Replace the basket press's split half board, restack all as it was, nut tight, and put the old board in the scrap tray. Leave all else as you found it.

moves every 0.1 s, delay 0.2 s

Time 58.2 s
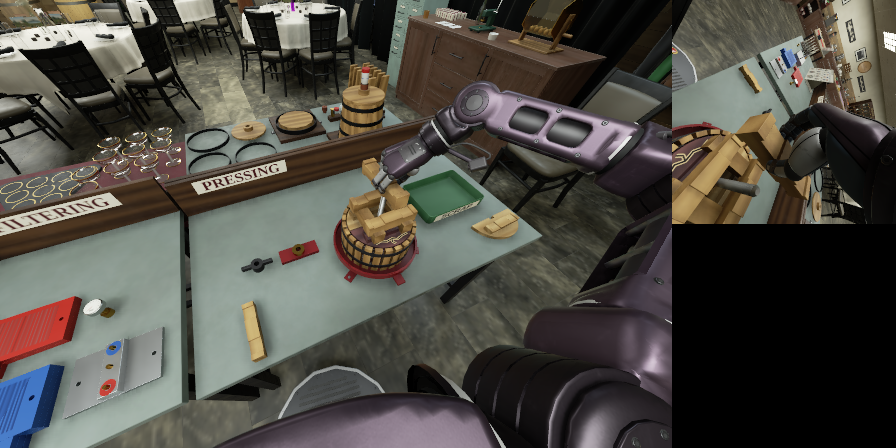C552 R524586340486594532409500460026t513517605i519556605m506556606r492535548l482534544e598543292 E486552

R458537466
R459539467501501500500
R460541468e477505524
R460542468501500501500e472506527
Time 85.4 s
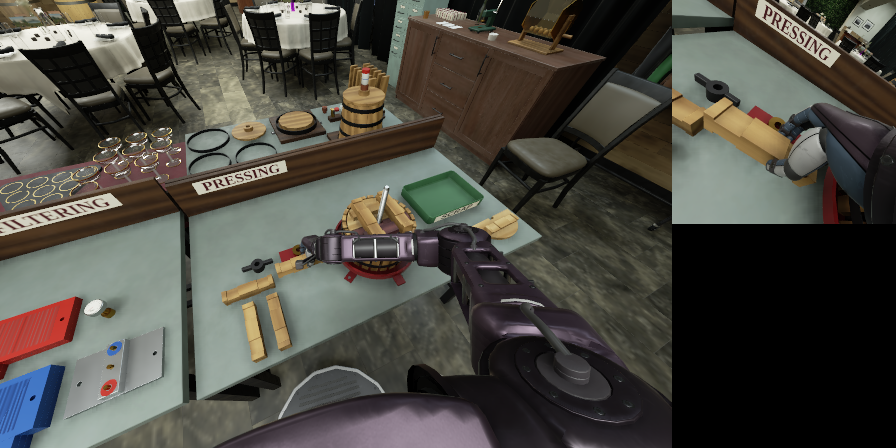C552 R477656337480598492460500592026t513517605i520556605m506556606r491535547l482535543e559594306 E486552

R500518500
R499514499
R500508499
hold
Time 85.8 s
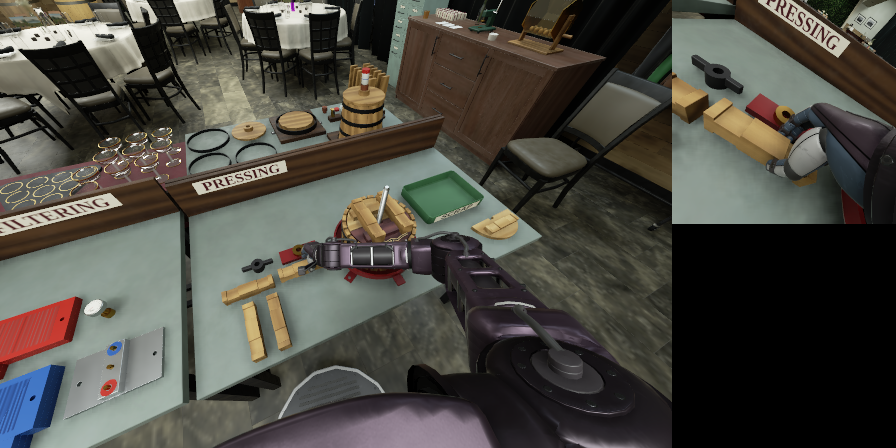C552 R477664337480598491460500592026t513517605i520556605m506556606r491535547l482535543e557597304 E486552

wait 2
Rt502521495i499490497m499490497r500501499
R499500499501500499500t500508499i499496499m500496499r500501500e498497503
Rt500499500i500501500m500501500r500499500e498497503
Rt500497500i500503500m500503500r500499500
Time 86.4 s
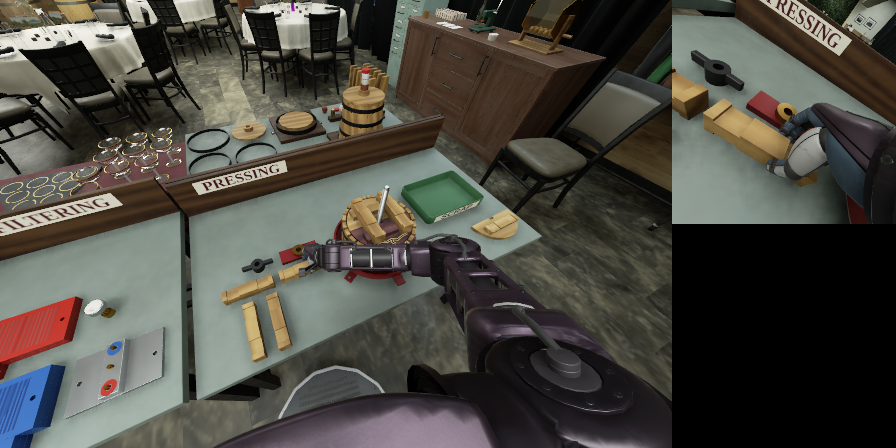C552 R477665337480598491460500592026t513517605i520556605m505556606r491536547l482535543e557598304 E486552

Rt500496500i500505500m500505500
R499500500t500490499i500514499m500514499r500499502l500499501
Rt500493500i500511500m500511500r500499505l500498504
R499498500t500499500i500504500m500505500r500499504l500499503
